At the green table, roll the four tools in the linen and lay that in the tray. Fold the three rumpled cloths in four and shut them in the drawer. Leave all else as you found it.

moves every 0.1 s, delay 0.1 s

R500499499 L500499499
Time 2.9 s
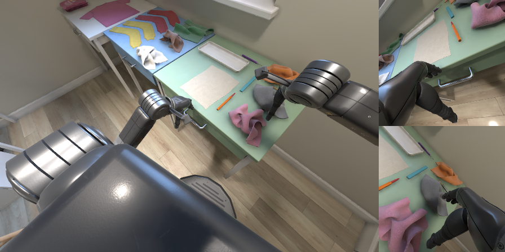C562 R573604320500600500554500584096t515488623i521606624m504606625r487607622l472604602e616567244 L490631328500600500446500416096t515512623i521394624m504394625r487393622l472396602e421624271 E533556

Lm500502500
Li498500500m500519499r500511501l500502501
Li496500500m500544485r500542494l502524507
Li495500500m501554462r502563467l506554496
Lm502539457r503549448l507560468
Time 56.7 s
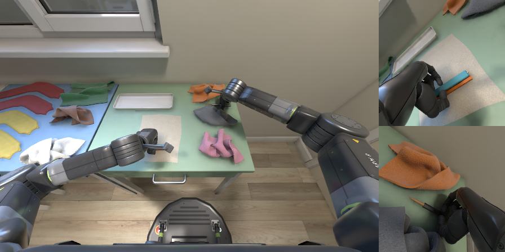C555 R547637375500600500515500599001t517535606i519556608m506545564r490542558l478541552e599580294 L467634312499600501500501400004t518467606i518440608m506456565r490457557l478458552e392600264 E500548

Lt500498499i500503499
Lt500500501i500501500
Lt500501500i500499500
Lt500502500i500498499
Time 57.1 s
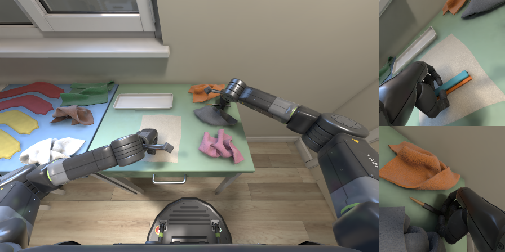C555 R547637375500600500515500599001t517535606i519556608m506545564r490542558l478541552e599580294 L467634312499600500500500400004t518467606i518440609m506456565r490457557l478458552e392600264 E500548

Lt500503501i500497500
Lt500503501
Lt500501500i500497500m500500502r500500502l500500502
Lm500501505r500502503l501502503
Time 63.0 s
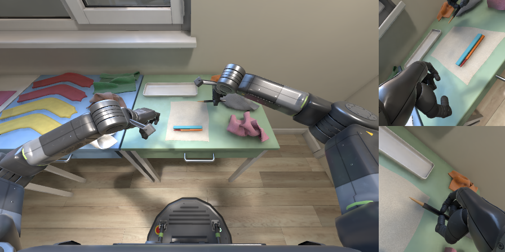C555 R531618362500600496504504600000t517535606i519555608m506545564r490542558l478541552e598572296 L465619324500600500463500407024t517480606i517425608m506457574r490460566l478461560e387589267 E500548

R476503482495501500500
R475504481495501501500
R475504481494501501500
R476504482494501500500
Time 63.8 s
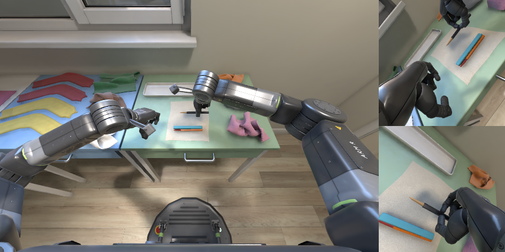C555 R511623347498598481507519598000t517535606i519555608m506545564r490542558l478541552e584575302 L466619324500600500463500407024t517480606i517425608m506457574r490460566l478461560e387589267 E500548

R483514482494500500500
R488517485495500500500
R493517489
R498516494499500501500
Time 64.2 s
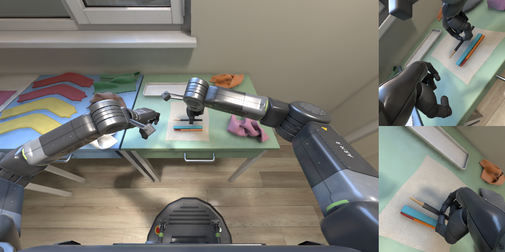C555 R506629340499597475507525596000t517535606i519555608m506545564r490542558l478541552e580578302 L466619324500600500463500407024t517480606i517425608m506457574r490460566l478461560e387589267 E500548

R500511498
R501506499
hold
hold
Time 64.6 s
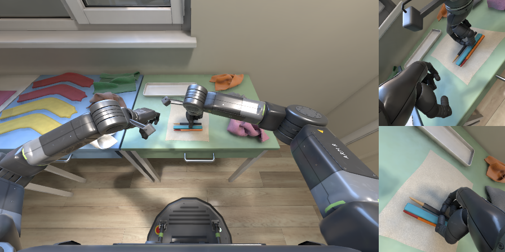C555 R505633340498597474507526596000t517535606i519555608m507545564r490542558l478541552e580580301 L466619324500600500463500407024t517480606i517425608m506457574r490460566l478461560e387589267 E500548

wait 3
R502498500
hold
R502499500
hold
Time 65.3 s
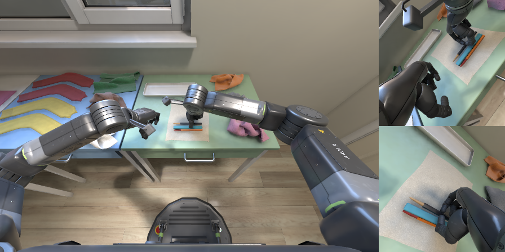C555 R506633340498597474507526596000t517535606i519555608m507545564r490542558l478541552e580580301 L466619324500600500463500407024t517480606i517425608m506457574r490460566l478461560e387589267 E500548

hold
R501500499
R502501499
R502501499500499500500
R502501499
hold
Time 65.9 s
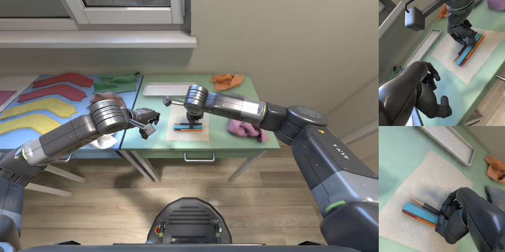C555 R506633340498597474506526596000t517535606i519555608m506545564r490542558l478541552e581580301 L466619324500600500463500407024t517480606i517425608m506457574r490460566l478461560e387589267 E500548

hold
hold
Rt500503499
Rt500501500i500499500
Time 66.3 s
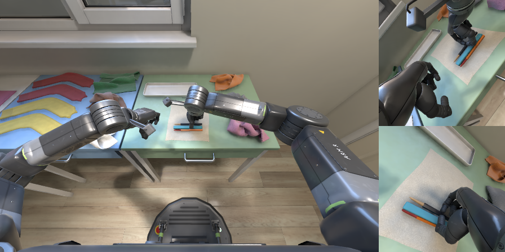C555 R506633340498597474506526596000t517535606i519555608m506545564r490542558l478541552e581580301 L466619324500600500463500407024t517480606i517425608m506457574r490460566l478461560e387589267 E500548

Rt500499500i500501500
Rt500498500
Rt500497500i500502499
Ri500503500
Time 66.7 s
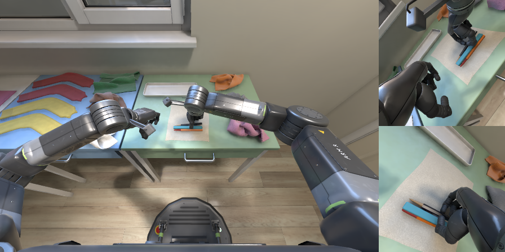C555 R506633340498597474506526596003t517533606i519557607m507545564r490542558l478541552e581580301 L466619324500600500463500407024t517480606i517425608m506457574r490460566l478461560e387589267 E500548

Rt500499500i499504500m500499503r500500502l500499502
Rt500501500m500499506r500498503l500499504
Rm500499507r500499506
Ri500501500m500500506l500500503
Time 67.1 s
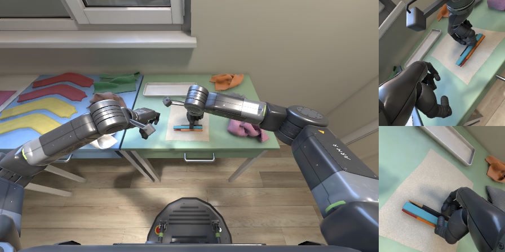C555 R506633340498597474506526596004t517533606i518561608m507543570r490540561l478540556e581580301 L466619324500600500463500407024t517480606i517425608m506457574r490460566l478461560e387589267 E500548

Rm500500502r500500504
Rm500500502l500500502
Rr500500502
hold
Rl501499501
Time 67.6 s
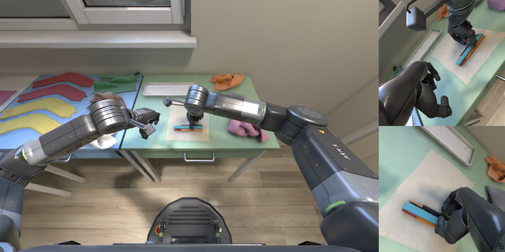C555 R506633340498597474506526596004t517533606i518561608m507543574r490540566l478540559e581580301 L466619324500600500463500407024t517480606i517425608m506457574r490460566l478461560e387589267 E500548

Rl501499501
R501495500500499500500t500498501i499502500
R501489500501498500500
R503482498503496500500t500495501i499504500
R506479495505493500500t500496500e511494499
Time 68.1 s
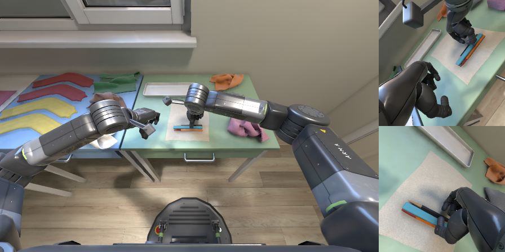C555 R507630340499597476503524597008t517530607i518564608m507543574r490540566l479539559e582578301 L466619324500600500463500407024t517480606i517425608m506457574r490460566l478461560e387589267 E500548

R510479493507491500500t500495500i499504500
R512484492507489500500
R513487492507489500500t500497500i500503500
R513489491506489501500i500502500
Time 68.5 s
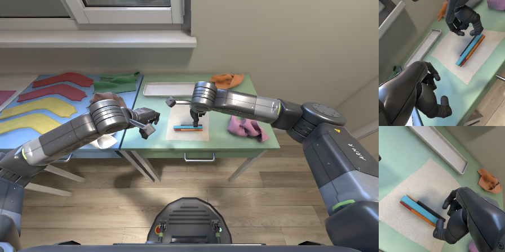C555 R511623338502599485489515598015t517525607i517568608m507543574r490540566l479539559e589576299 L466619324500600500463500407024t517480606i517425608m506457574r490460566l478461560e387588267 E500548

R512490492506490501500t500497500i500503500
R511491493505491501500
R509493494504492501500
R507494495503494501500
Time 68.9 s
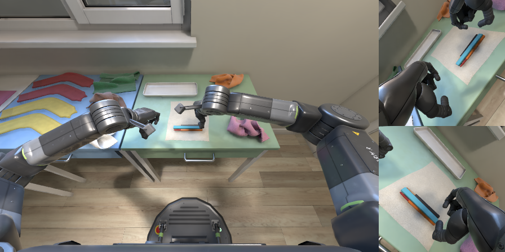C555 R515620336502600493477508597019t517523607i517571608m507543574r490540566l479539559e597574296 L465619324500600500463500407024t517480606i517425608m506457574r490460566l478461560e387589267 E500548

R505496496
R502497498501499500500
hold
hold
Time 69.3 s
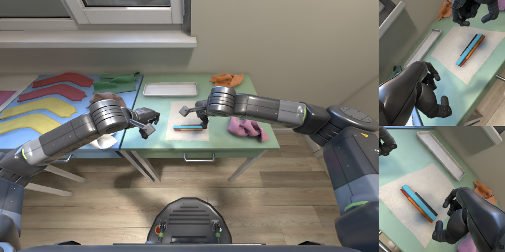C555 R516619335502600495474506596020t517523607i517571608m507543574r490540566l479539559e599574295 L465619324500600500463500407024t517480606i517425608m506457574r490460566l478461560e387589267 E500548

hold
Ri500501500
R501499499t500498504i499504506m499500505r500500501
Rt500489513i500514515m499503521r500498512l501498506
Rt502477517i501526516m498524542r498508537l501499525
Rt498470511i504528508m498555543r497539553l497523545
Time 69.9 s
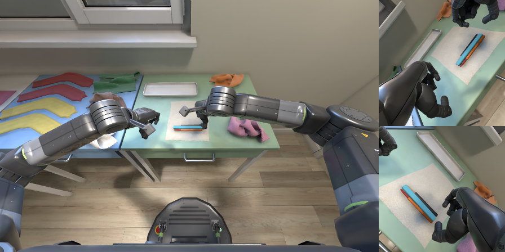C555 R516619335502600495474506596033t518515616i516582620m506544589r490538575l479538564e599574295 L466619324500600500463500407024t517480606i517425608m506457574r490460566l478461560e387589267 E500548

Rt498478503i505517501m499552527r495564540l491557538
Rt497489499i503507499m500537507r498549517l492562515
Rt499496499m500516500r501524500l496537498
Rr502512497l500515494
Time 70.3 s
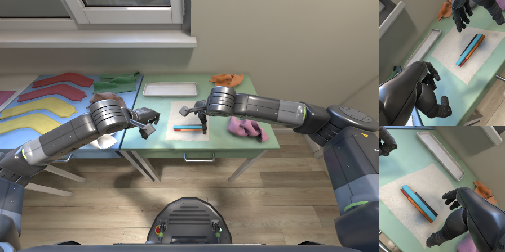C555 R516619335502600495474506596096t515489623i521605624m504602626r486597624l471596607e599574295 L466619324500600500463500407024t517480606i517425608m506457574r490460566l478461560e387589267 E500548

Rl501506497
Lt500502504i499497506m500500504r500500501
Lt501510513i500487514m499497520r500502512l501502505
Lt502520517i502476516m498475542r498488541l501500525
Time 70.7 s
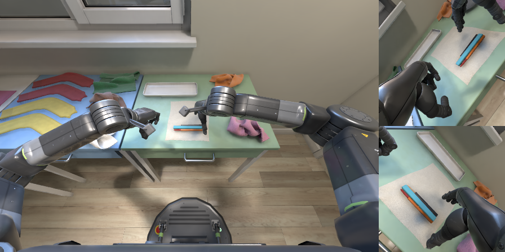C555 R516619335502600495474506596096t515488623i521604625m504606625r488606621l472604602e599574295 L466619324500600500463500407026t517482609i516423612m506457578r490460567l478461560e387589267 E500548

Lt499527512i504475509m498451543r497454553l497476545
Lt499521504i505485502m499443527r497436538l492441537
Lt497511499i503494499m500467509r499448513l493439515
Lt498504499m500482500r501479500l496464497
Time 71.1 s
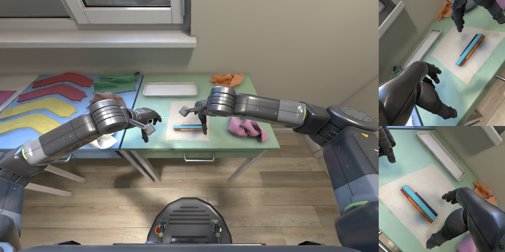C555 R516619335502600495474506596096t515488623i521604625m504606625r488607621l472605602e599574295 L465619324500600500463500407095t517510624i520395624m504404626r487409624l473421609e387589267 E500548

Lr501491498l500488495
Ll500495497
Rt500502501i500499500m500498500r500498500l500498501 Lt500498500i500501500m500501499r500499499l500495498
R501500498500499500500t500505501i500497501m500499500 L503499499t500498501
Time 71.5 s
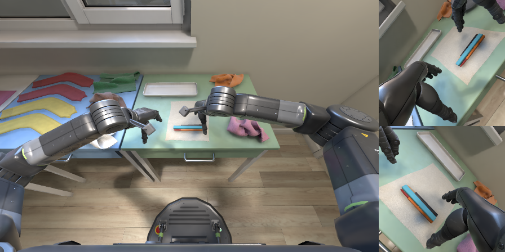C555 R516619335502600495474506596096t515488623i521604625m504606625r488607621l472604602e599574295 L465619324500600500463500407096t515512623i521396625m504394626r488394621l472400604e387589267 E500548

R501500496500498500500t500502501m500498500r500497500 L505500500t500495501i500502500m500502500r500503500l500501501
R502500494501497501500t500504501m500499500r500496500l500498502 L508500500500501500500t500495501i500498499r500504500
R503500493501497501500t500513503i500497501m500497500r500495500l500496502 L510500500t500489503i500499500m500502501r500505500l500504502
R504501493501497501500t500502501i500501500m500498500r500498500l500501500 L512500500500501500500t500497500i501496499m500502500r500502500l500501501
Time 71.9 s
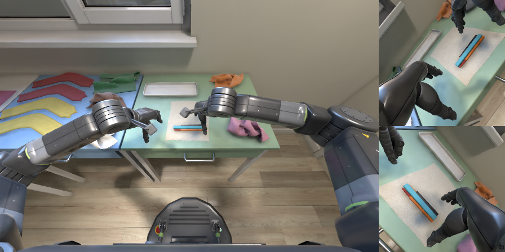C555 R516619334501600495471505596095t515492624i521601626m504604625r488602621l472602604e601574294 L468619324500600500462500407092t515506624i520402626m504396625r488398621l472400605e389590269 E500548

R503501493501497500500t500504499i500496499m500493500r500494500l500499501 L512501500500501500500t500497500i501502499m500507500r500506500l500504502
R503501493501497500500t500503498i500493499m500490500r500494500l500497502 L511501500t500500499i500508500m500511500l500504502
R502501493501497500500t500507499i500491499m500489500r500494500l500493503 L510501500500501500500t500496499i500510499m500512500r500507500l500505502
R503501492501497501500t500501500i501500500m500498500r500495500 L511501500t500495500i500508500m500505500r500506500l500504502
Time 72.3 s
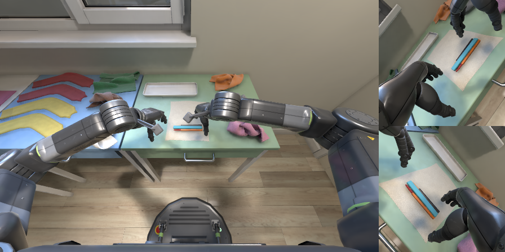C555 R517620331501600497467504594078t515501625i521593626m504595625r488595621l472596606e603574293 L472620324500600500461500408080t515502625i521407626m504406626r488405621l472405607e392592272 E500548

R503501492501496501500t500515501i500493501m500495500r500492500l500495502 L511501501500501500500t500495500i500503500m500505500r500506500l500503501
R503501493501496501500t500504500i500496500m500495500r500495500l500497501 L511501501501501500500t500496500i500504500m500505500r500506500l500507501
R502502493501497500500t500504499i500492499m500493500r500493500l500496500 L510501500501501500500t500494500i500505500m500507500r500505500l500505501
R503503493501497500500t500504499i500492499m500490500r500495500 L511503500500501500500t500490500i500508500r499505500l500502500
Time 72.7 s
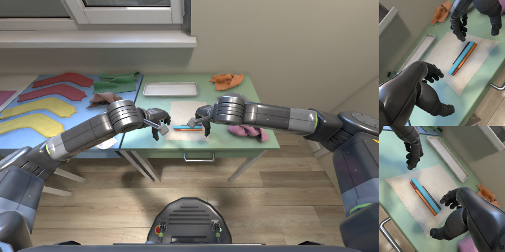C555 R518621329500600498462502593063t515510625i521587626m504588625r488588621l473588609e606575291 L476621325500600500460500408067t515495625i521413626m504413626r488413621l473415610e396593274 E500548

R502504492501497500500t500504500i500490500m500493500r500493500l500495500 L510504500t500489500i500505500m500505500r499507500l499501499
R502506493501497501500t500504500i500495500m500495500l500495500 L509504500500501500500t500491500i500504500m500505500r500505500l499504498
R502507494501498501500t500506500i500495500m500495500r500493500l500493500 L509505500t500496500i500505500m500507500r500505500
R501507496t500509500i500495500m500495500l500496500 L508506500500501500500t500497500i500506500r500505500
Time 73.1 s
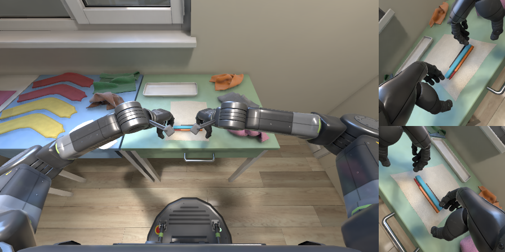C555 R519623326500600500458500591050t515514625i521578625m504580625r488580621l473581609e608576288 L480623325500600500459500409048t515484625i521420626m504420626r487420621l473421611e399595276 E500548

R500507497500499500500t500505500i500495500m500495500r500495500l500496500 L507507499t500497500i500506500m500506500r500505500l500501499
R499508498t500504500i500495500m500495500r500495500l500496500 L505508499t500496500i500507500m500505500r500505500l500505500
R500508499t499504500i500495500m500495500l500496500 L503509499t500495500i500506500m500505500r500505500l500506500
R500507499m500495500r500496500l500496500 L503508499t500495500m500505500r500505500l500505500
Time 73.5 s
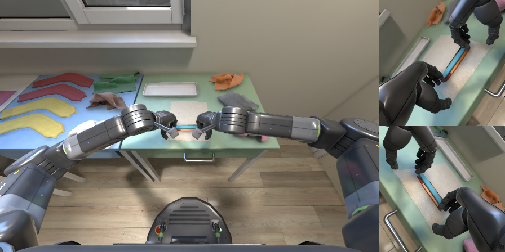C555 R519627325500600500457500590036t515521625i521571625m504573625r488573621l473576609e608578288 L483626325500600500458500409037t515480625i521429626m504427626r487426621l473425609e400597276 E500548

R500506499t500504500i500497500m500496500r500496500l500496500 L503507499t500495500i500503500m500504500r500505500l500504500
R500504499t501507498i500496499m500498499l500496500 L502505499t500494499i500505499m500502499r500504500
R500503499t501516496i500491498m500496499 L501503499t501487497i500508498m500504499
Rt500502500i500499500m500499500 L501501499t500499500i500499500m500501500
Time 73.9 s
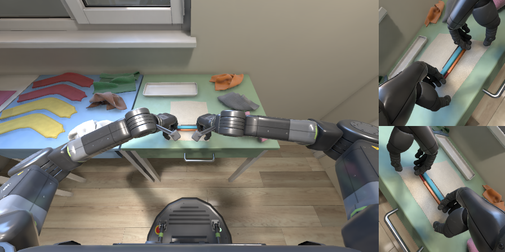C555 R519629325500600500457500590024t516528624i521566625m504568625r488569621l473571609e608579287 L483629325500600500458500409025t515473624i521435625m504432625r487432621l472430609e401599275 E500548

Rt500505499i500498500m500497500
Rt499492502i500505501m500501500
Li500499500
hold
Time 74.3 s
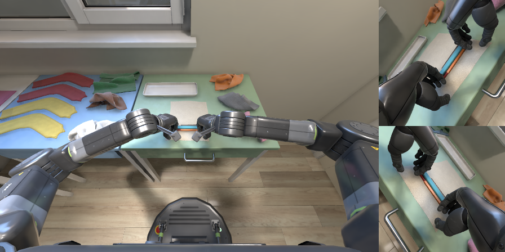C555 R519630325500600500457500590021t515530623i521565625m504566625r488569621l473570609e608579287 L484630325500600500458500409025t515473624i521433626m504433625r487432621l472430609e401599275 E500548

hold
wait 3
R499499499
hold
hold
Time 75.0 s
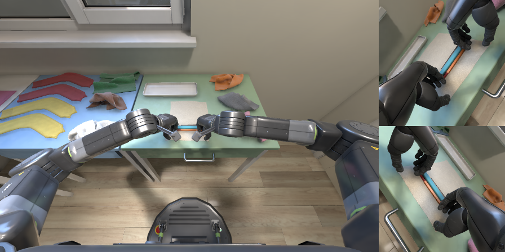C555 R519630325500600500457500591026t515526624i521567625m504567625r488569621l473570609e608579288 L484630325500600500458500409025t515473625i521433625m504433625r487432621l472430609e401599275 E500548

hold
R500501499 L500500500
R500502499 L500502500
R500503499 L500504500
R500503500 L500504500501500500500
R500504500 L499503500
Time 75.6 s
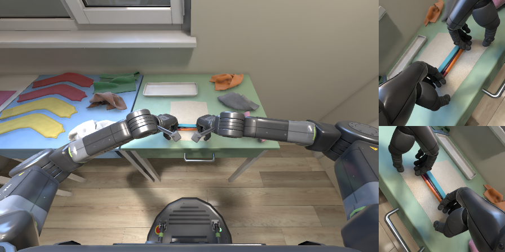C555 R519631325500600499457500591026t515526624i521567625m504567625r488569621l473570609e608580287 L484631326500600500458500409025t515473625i521433625m504433625r487432621l472430609e401599275 E500548

R500503499501500500500 L499503500
hold
R500500499m500500501 L500500500
hold
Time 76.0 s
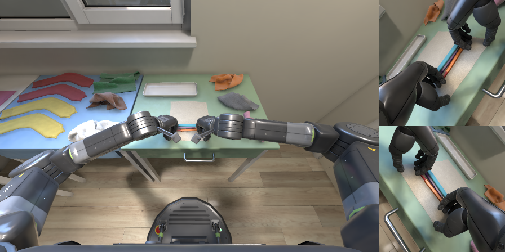C555 R519632325500600500457500591026t515526624i521567625m504567625r488569621l473570609e608581287 L483632326500600500458500409025t515473625i521433625m504433625r487432621l472430609e401600275 E500548

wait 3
R500500499t501501500
R500501499 L500501499t500501500
R500502499m500501500 L500502499
L500503499
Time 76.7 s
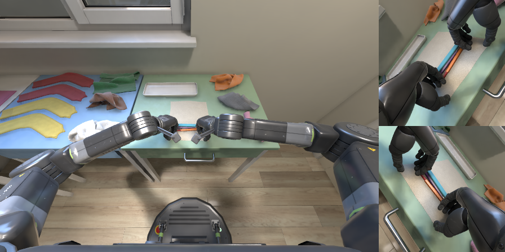C555 R519632326500600501457499591026t515526624i521567625m504567625r488569621l473570609e608581287 L483632326500600501458500409025t515474624i521433625m504433625r487432621l472430609e401600275 E500548

R500503499
hold
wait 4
R500502500r500495500l500496500 L500503500t500497500i500502500m500501500r500504500l500504500
Rt501511498i500495499m500497499r500494500l500494500 Lt501487497i500506499m500503499r500506500l500506500
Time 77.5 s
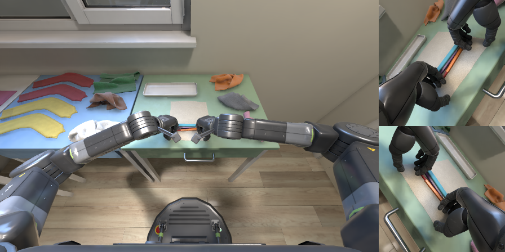C555 R519632326500600500457500590026t515527624i521567625m504567625r488567621l473569609e607581288 L483632327500600501458500409025t515474624i521433625m504433625r487433621l472431609e401600275 E500548

R500502501t502523493i500489497m500494498 L501502501t503475492i500513496m500507498
R499502502t504535485i499482494m500490497 L501502501t504465484i499519493m500510496r500504500l500504500
Rt504529485i499483494m500491497r499497500l500498500 L501501501t503473486i499516494m500509497r500503500l500503500
R499500501t502516492i500489496m500494498r499497500l500497500 L501500501t502483491i499513495m500506498r500503500l500503500
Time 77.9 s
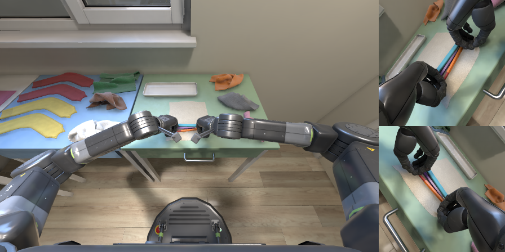C555 R519633326500600500457500590000t516552616i520557623m504558622r488562621l473564609e607581287 L484633327500600500458500409000t516449617i520443623m504443622r487439621l472437609e402600275 E500548

R500501501t502505499i500491498m500497500r500496500l500496500 L501500501t499518508i501494503m500495504r500501500
R499501502t502509496i500488496m500496499r500496500l500496500 L501500501t500516508i501498503m500497504
R499502502t503514493i499485495m501494499l500497500 L500500502t500511506m500500503r500502500l500502500
Rt504518490i499484493m501494498r500497500l500497500 L500501502i500501501
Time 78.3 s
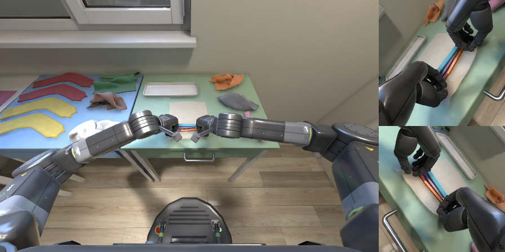C555 R518633327500600501457499591000t515552617i521556623m504555622r487557621l472559609e607581288 L484633328500600501458501409005t515462624i521443625m504442625r487441621l472440609e402600276 E500548

R499502501i498484493m500494498r500497500l500497500 L500502502t501486496i499505498m500503499r500505500l500505500
R499502501t504518490i498483493m500495498r500497500 L500503502t503471487i499513494m500507496r500505500
R500502502m500494498l500498500 Lt505463479i499518491m500509495l501504500
Rt505519489 L500501500t505470482
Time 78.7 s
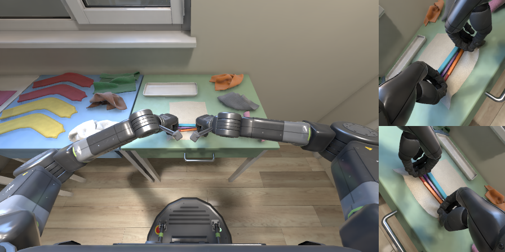C555 R518633328499600501457499590000t514552618i519556624m504553623r487554621l472556609e606581288 L485633329500600501458501409000t514452621i520446624m504447623r487447621l472445609e403600276 E500548

Ri501481492m501494498r500499500l500498500 L500501500
R500500500500500500500t505520488 L500499500t502506504i501500502m501501502r500505500l500505500
Rm501494497r500499500 Lt502505504
R500500500r500499500 Li501502501m500502502r500505500l500504500
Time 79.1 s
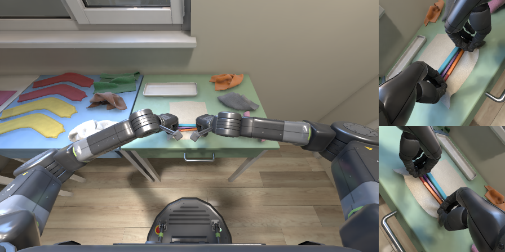C555 R518633328499600501457499590000t515552618i519557624m505553623r487553621l472554609e606581288 L485632329500600501458501409000t514455624i521445625m504447625r487451622l472449609e403600276 E500548

Ri501480491 Lt501498501i500505500m500504500l500502500
L500501499i500505500m500505500
Li500507499m500505500
Rt504520488m500493497r500499500 Lt502487496i499510497m500506498
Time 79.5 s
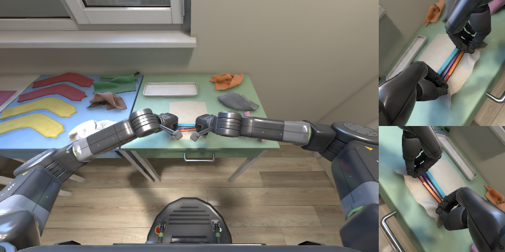C555 R518633328499600501457499590000t516553618i524554624m505553623r487552621l472554609e606581288 L485632329500600501458501409000t515457625i522447626m504451626r487453622l472451609e403600276 E500548

Ri496482492l500499500 Lt503471487i498518492m501509495
Lt506458477i497525488m502512493
Lt507459476i498526487
Rt505520488i500479491m501493497r500499500 Li498526487
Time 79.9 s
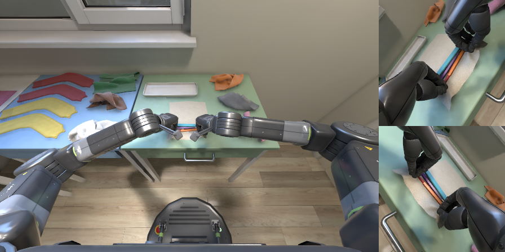C555 R518632328499600501457499590000t514553618i518557625m504552623r487551621l472553609e606581288 L485632329500600501458501409000t513451624i521448626m502453625r487453622l472451609e403600276 E500548

Rt501490506i503496500m500499502r500496500l501496500
Ri501495500r500496500 Lt508463478m503511494
Rt500492505i499495500m500497501
Rt500496503i499493499m500496500
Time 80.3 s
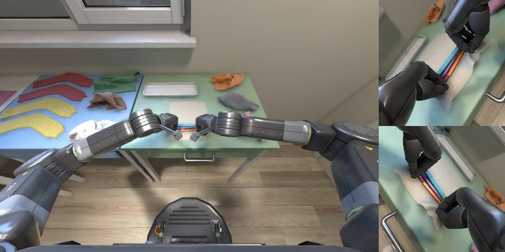C555 R518632328499600501457499590000t515549622i522555626m504551625r487548621l473550609e606581288 L485632329500600501458501409000t513449623i522449626m503453625r487453622l472451609e403600276 E500548

Ri499492498m500496500
Rt500498502
Rt501503498i498490497m500497498
Rt503518491i498482493m501493496
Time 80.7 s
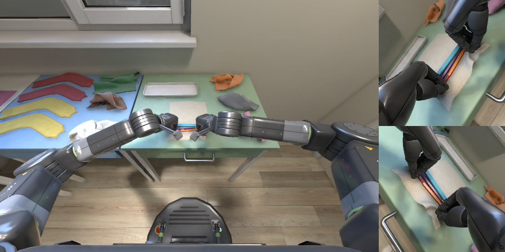C555 R518632328499600501457499590000t514549623i522555627m504549626r487547621l473549609e606581288 L485632329500600501458501409000t514449623i522449626m503453625r487453622l472451609e403600276 E500548

Rt505531480i497474488m502489493
Rt506532479i495475487m502488493
Rt506528482i494480489
Rt506525484i497481490
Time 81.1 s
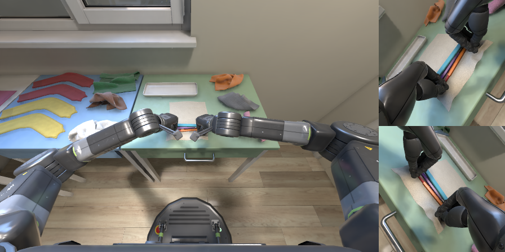C555 R518633328499600501457499590000t513557619i522547624m503545624r487547621l473549609e606581288 L485632329500600501458501409000t514449623i522450626m503453625r487453622l472451609e403600276 E500548

Rm502491495
Ri497481490
Rm502491495
Rt506524484
hold
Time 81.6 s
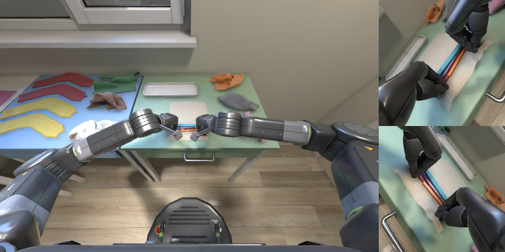C555 R518633328499600501457499590000t514557619i522548625m504546624r487547621l473549609e606581288 L485632329500600501458501409000t514449623i522450626m503453625r487453622l472451609e403600276 E500548

hold
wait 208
R500498499
R500495499
R500493499
